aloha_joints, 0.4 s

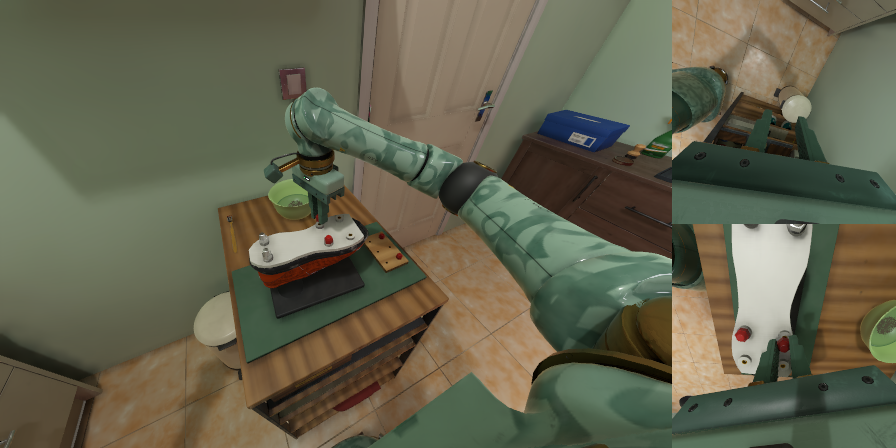R joints 83 32 -62 94 135 -143 -174, 517 -175 221, 0 0 -100, 96 28 0, 16. L joints 94 71 -71 104 130 -125 -4, 476 413 262, 13 5 -99, 97 18 14, 34. Torso joints 312. Base. Head -26 43. Camera 151 -37 553, 66 -33 -68, -44 -90 0
[1.644, 1.240, -1.238, 1.810, 2.263, -2.186, -0.072, 0.31, 1.457, 0.564, -1.080, 1.642, 2.348, -2.495, -3.030, 0.15, 0.312, 0.000, 0.000, 0.000, -0.458, 0.744]

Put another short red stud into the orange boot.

[1.643, 1.240, -1.237, 1.810, 2.263, -2.185, -0.073, 0.31, 1.413, 0.553, -1.049, 1.643, 2.319, -2.511, -3.029, 0.00, 0.312, 0.000, 0.000, 0.000, -0.458, 0.744]
